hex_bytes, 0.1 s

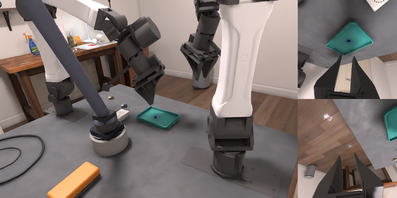R 161 230 617, -18 93 33, -88 0 -48, 33. L -20 268 544, 50 87 -5, 10 0 99, 27. Camera 340, -4 44 90, 100 9 0

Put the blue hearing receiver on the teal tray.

8008008008008008008E480F7FF76B80587280A99D
